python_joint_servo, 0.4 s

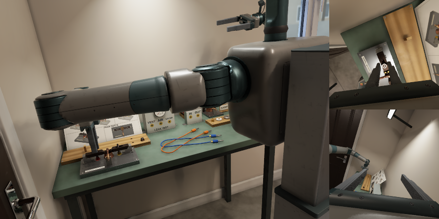R joints 59 40 6 111 -71 82 -25, 550 -245 562, 34 94 -7, 91 -30 28, 128. L joints 84 69 -91 93 -93 83 91, 574 525 79, 0 0 -100, 92 -39 0, 27. Torso joints 736. Base. Camera -408 618 546, 85 -41 -32, -46 -88 -10
right.servo_j([1.021, 0.698, 0.108, 1.930, -1.233, 1.430, -0.428])
right.gripper.move(0.128)
left.servo_j([1.460, 1.211, -1.586, 1.620, -1.615, 1.446, 1.583])
left.gripper.move(0.027)
torso.move(0.736)
base.move(0.000, 0.000, 0.000)

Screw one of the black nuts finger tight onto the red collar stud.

right.servo_j([1.019, 0.698, 0.109, 1.931, -1.233, 1.430, -0.429])
left.servo_j([1.457, 1.212, -1.584, 1.621, -1.618, 1.446, 2.309])
